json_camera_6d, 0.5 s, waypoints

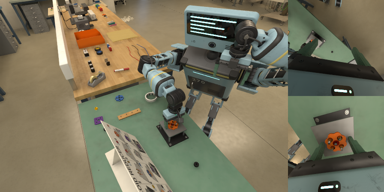R 164 160 893, 5 74 67, -90 32 -28, 76. L 388 -82 719, 6 74 67, 82 35 -45, 110. Base. Camera 809, -5 -74 -68
{"right": {"position": [0.164, 0.160, 0.893], "rotation": [0.425, 0.591, -0.686, -0.904, 0.320, -0.283], "gripper": 0.076}, "left": {"position": [0.388, -0.082, 0.719], "rotation": [0.568, -0.579, 0.585, 0.821, 0.349, -0.451], "gripper": 0.110}, "base": [0.000, 0.000, 0.000]}

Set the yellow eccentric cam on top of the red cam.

{"right": {"position": [0.162, 0.139, 0.875], "rotation": [0.424, 0.592, -0.686, -0.904, 0.321, -0.282], "gripper": 0.076}, "left": {"position": [0.388, -0.082, 0.719], "rotation": [0.568, -0.579, 0.585, 0.821, 0.349, -0.451], "gripper": 0.110}, "base": [0.000, 0.000, 0.000]}
